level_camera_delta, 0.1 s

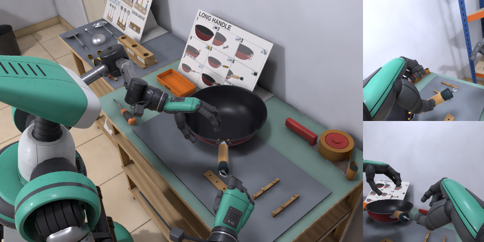R 51 722 527, -3 49 87, 55 -72 42, 17, tips 15 24 124, 15 69 126, 7 44 74, -10 40 66, -22 39 60. L 7 697 695, 47 82 -32, -88 48 -6, 60, tips 15 -9 124, 21 -84 125, 4 -84 125, -12 -84 122, -28 -86 109. Base. Camera 952, -5 68 73, 100 8 0

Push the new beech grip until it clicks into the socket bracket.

done
